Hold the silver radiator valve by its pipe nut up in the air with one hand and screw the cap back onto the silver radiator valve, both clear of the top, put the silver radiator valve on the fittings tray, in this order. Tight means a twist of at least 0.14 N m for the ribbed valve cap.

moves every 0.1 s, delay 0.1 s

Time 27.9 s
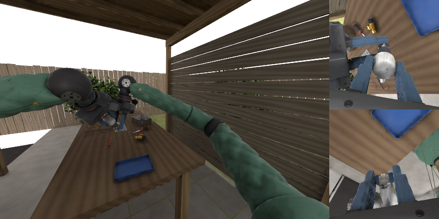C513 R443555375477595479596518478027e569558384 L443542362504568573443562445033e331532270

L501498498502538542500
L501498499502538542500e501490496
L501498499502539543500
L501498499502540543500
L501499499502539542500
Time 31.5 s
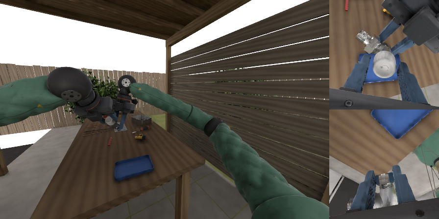C513 R443555375477595480596518478027e569558384 L443542362503568573596478517043e333548279

L501498499498461459500
L501499499498460458500
L501499500498461459500e505522511
L501499499498461458500
L502498499499463461460
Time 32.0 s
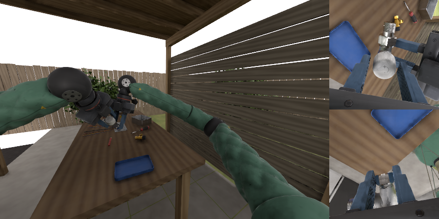C513 R443555375477595480596518478027e569558384 L443542362503569573528430565043e335556284

L501499499499475474460
L501499499499490489460
L501499499500497497467
L501498499500499500500
hold
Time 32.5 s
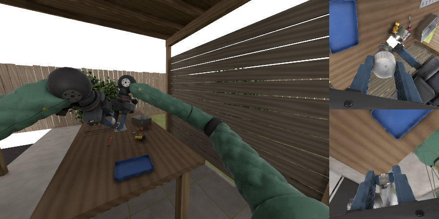C513 R443555375477595480596518478027e569558384 L443542362503568573484428568033e337562287

hold
hold
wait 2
L501499499501516517500
L501499499502531534500e493488490
L501499498502538541500
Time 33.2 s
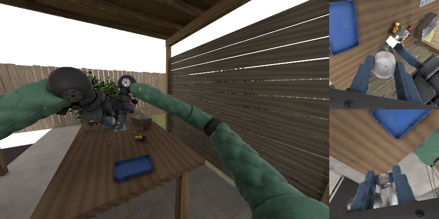C513 R443555375477595480596518478027e569558384 L443542362503568573496427569033e336561287

L501498498501539542500
L500499499501539542500
L500499500501540543500e494486489
L500499499502539541500
R501497499501499500500 L501498498502539542500
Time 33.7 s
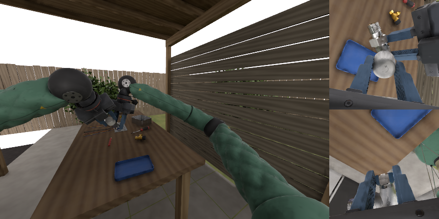C513 R443556375477595479596518478027e569558384 L443542362503568573583457537033e333551281

L501498498501539542500
L501499499501539543500e497487492
R501498499 L501499499501540542500
L501499499502540542500
L501498499502540542500
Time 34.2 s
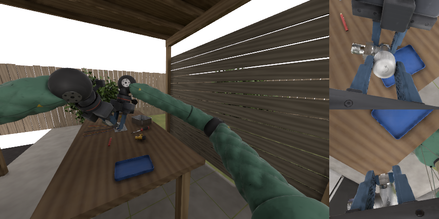C513 R443555375477595480596518479027e569558384 L443542362503569573591528470033e332542276

L501499499502540542500e498489492
L501499499501539541500
L501499499501540542500
L501499499501539542500
L501499499501540542500
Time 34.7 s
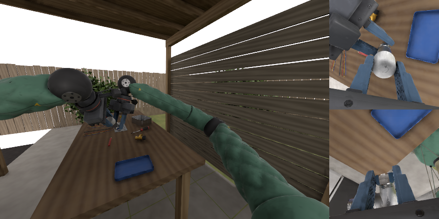C513 R443556375478595480596518478027e569558384 L443542362503568573501573432033e331534271

L501499499501539541500e500491494
L501499499501540542500
L501499499501540543500
L501499499501539542500
L501499499502539543500e501491496
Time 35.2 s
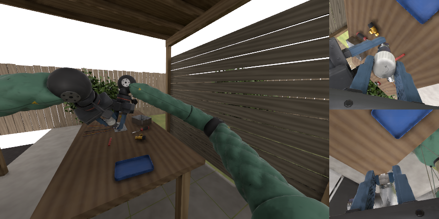C513 R443555375477595480596518479027e569558384 L443542362504568573421547460033e331529268

L501499499502539543500
L501499499502539543500
L501499499501539543500
L501499499501540543500e502491497
L501499499501537540510
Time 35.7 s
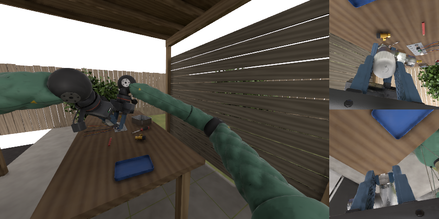C513 R443555375477595480596518479027e569558384 L443542362503568573406477526033e332524265

L501499499501524526500
hold
L501498499500502502500
hold
hold
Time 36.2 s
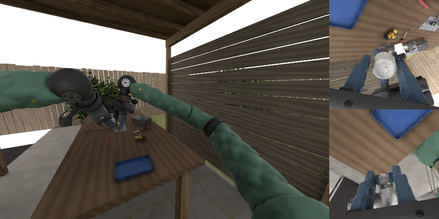C513 R443555375477595480596518479027e569558384 L443542362503569573437445555043e332521263

L501499499
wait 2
L501498499499484483500
L501498499499468467500
L501499499498461459500e499513508
L501499500498461459500
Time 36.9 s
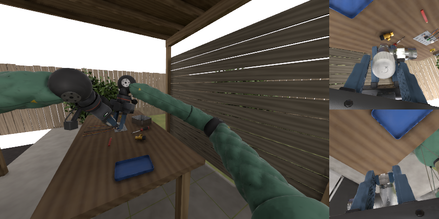C513 R443555375478595480596518479027e569558384 L443542362503568573411468533043e332522264

L501498499498460458500
L502498499499460458500
L502499499499461458500e498516508
L501499499498461458500
L501499499498461458500
